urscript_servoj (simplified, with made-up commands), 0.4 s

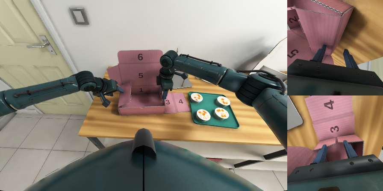R joints 73 24 -82 78 74 -89 -40, 524 -110 81, 0 -2 -100, -100 -6 0, 53. L joints 65 51 -82 109 53 -54 74, 515 149 95, 49 -30 -82, -5 93 -37, 57. Torso joints 449. Base. Head 0 49. Camera 105 1 535, 66 0 -75, 0 -100 0
right: servoj([1.2768, 0.4146, -1.4243, 1.3586, 1.2923, -1.5500, -0.7045])
right: rq_move(132)
left: servoj([1.1372, 0.8847, -1.4282, 1.9106, 0.9264, -0.9432, 1.2868])
left: rq_move(124)
set_torso([0.449])
set_base([0.000, 0.000, 0.0000])
set_head([-0.0002, 0.8499])

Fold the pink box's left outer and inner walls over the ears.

right: servoj([1.2612, 0.4049, -1.4336, 1.3297, 1.2913, -1.5378, -0.7214])
right: rq_move(127)
left: servoj([1.1682, 0.7060, -1.5172, 1.8327, 0.7131, -1.1318, 1.3902])
left: rq_move(154)
set_torso([0.448])
set_base([0.000, 0.000, -0.0002])
